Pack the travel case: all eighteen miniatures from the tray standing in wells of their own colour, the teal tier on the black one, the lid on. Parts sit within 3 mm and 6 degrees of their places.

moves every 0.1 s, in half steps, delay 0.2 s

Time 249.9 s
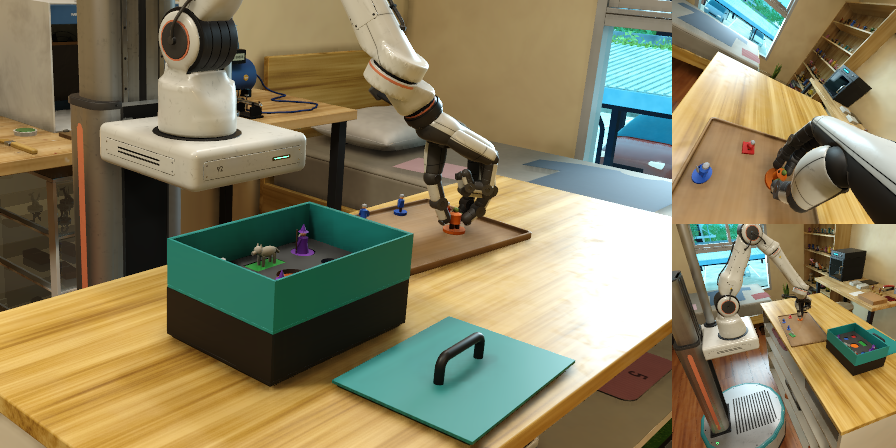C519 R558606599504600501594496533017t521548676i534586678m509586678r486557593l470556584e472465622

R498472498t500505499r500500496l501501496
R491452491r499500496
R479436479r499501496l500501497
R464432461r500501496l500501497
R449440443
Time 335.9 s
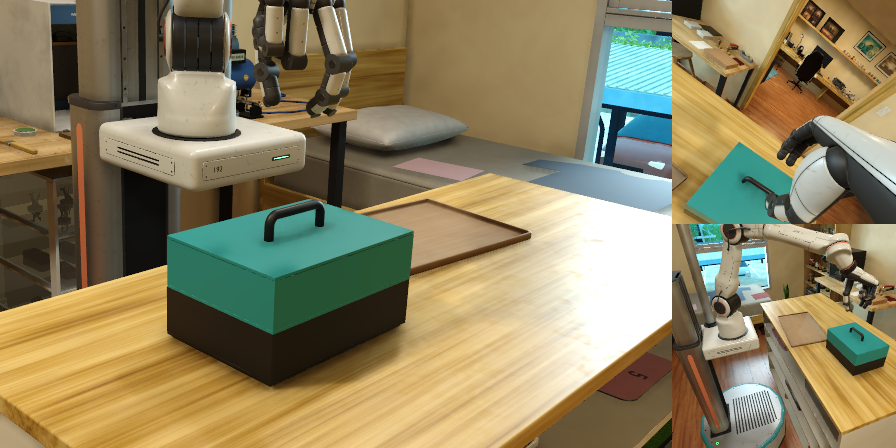C519 R490541496502600498575497434060t521526677i534607678m509607678r486557594l470556584e443460615

done
